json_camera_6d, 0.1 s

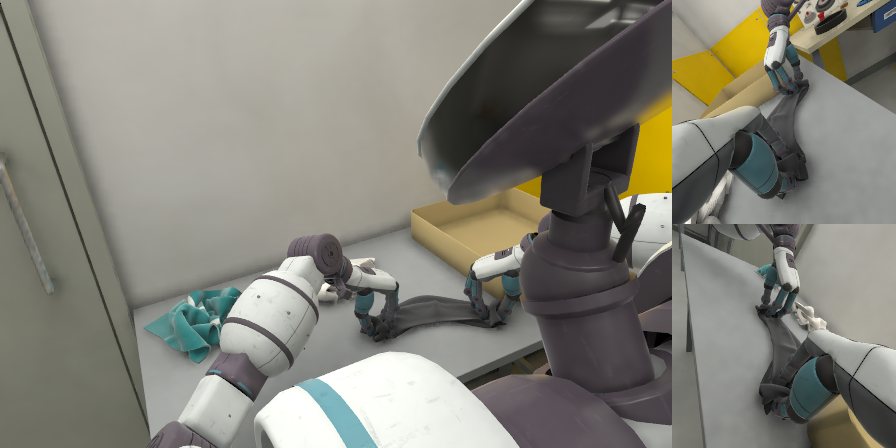R 342 193 1099, 2 89 45, -92 -17 36, 17, tips 21 31 154, 30 67 155, 6 71 154. L 99 221 1088, 14 87 47, -85 35 -40, 17, tips 21 -33 154, 30 -69 155, 6 -70 155. Base. Camera 704, -8 -90 -44
{"right": {"position": [0.342, 0.193, 1.099], "rotation": [-0.399, 0.424, -0.813, -0.917, -0.166, 0.363], "gripper": 0.017, "thumb": [0.021, 0.031, 0.154], "index": [0.030, 0.067, 0.155], "middle": [0.006, 0.071, 0.154]}, "left": {"position": [0.099, 0.221, 1.088], "rotation": [0.513, 0.341, -0.788, -0.847, 0.350, -0.401], "gripper": 0.017, "thumb": [0.021, -0.033, 0.154], "index": [0.030, -0.069, 0.155], "middle": [0.006, -0.070, 0.155]}, "base": [0.000, 0.000, 0.000]}

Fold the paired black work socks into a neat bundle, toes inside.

{"right": {"position": [0.339, 0.198, 1.103], "rotation": [-0.398, 0.423, -0.814, -0.917, -0.168, 0.361], "gripper": 0.004, "thumb": [0.021, 0.040, 0.153], "index": [0.030, 0.060, 0.154], "middle": [0.006, 0.066, 0.154]}, "left": {"position": [0.103, 0.224, 1.093], "rotation": [0.513, 0.341, -0.788, -0.846, 0.354, -0.398], "gripper": 0.004, "thumb": [0.021, -0.041, 0.153], "index": [0.030, -0.062, 0.155], "middle": [0.006, -0.065, 0.155]}, "base": [0.000, 0.000, 0.000]}
